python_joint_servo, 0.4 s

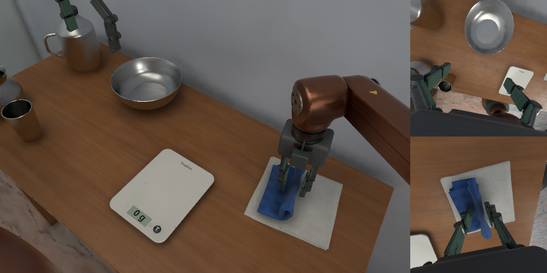R joints 96 44 -90 68 -83 80 -147, 680 -135 52, 2 -10 -100, 18 -98 10, 36. L joints 86 81 -54 99 103 -105 40, 611 412 268, 0 0 -100, 0 -100 0, 138. Torso joints 277. Camera 237 -173 664, 54 37 -75, 58 -81 3
right.servo_j([1.682, 0.765, -1.578, 1.195, -1.454, 1.390, -2.558])
right.gripper.move(0.036)
left.servo_j([1.498, 1.420, -0.943, 1.729, 1.795, -1.832, 0.704])
left.gripper.move(0.138)
torso.move(0.277)

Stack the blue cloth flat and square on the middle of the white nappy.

right.servo_j([1.643, 0.825, -1.556, 1.198, -1.431, 1.360, -2.624])
right.gripper.move(0.064)
left.servo_j([1.497, 1.419, -0.943, 1.729, 1.794, -1.832, 0.705])
